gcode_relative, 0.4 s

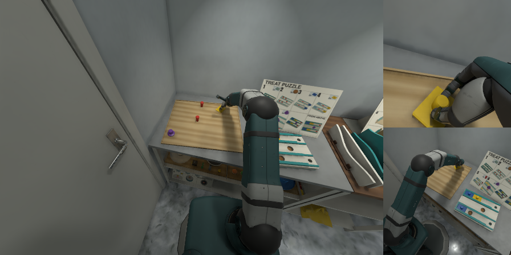R 791 57 34, 15 34 -93, 91 -41 0, 10, tips 16 29 125, 16 63 126, 7 43 70. Base. Camera 17 184 678, 64 9 -76, 14 -99 0

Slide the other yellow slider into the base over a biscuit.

G91 G1 X-31.5 Y-41.7 Z47.0 A-0.9 B0.3 C-2.2 S0.0
